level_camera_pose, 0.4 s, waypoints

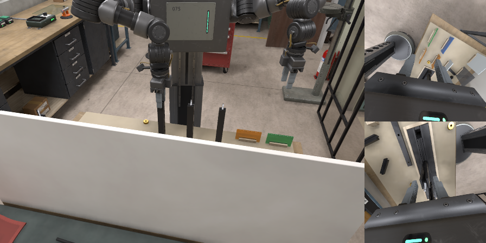R -78 607 904, 0 100 0, 21 0 98, 40. L 431 539 955, 0 100 0, 4 0 -100, 50. Base. Camera 1722, 1 62 79, 100 -1 0
R480652476500600500521500598040 L608635489500600500504500400050 B500500500

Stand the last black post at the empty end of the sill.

R468635473500600500521500598040
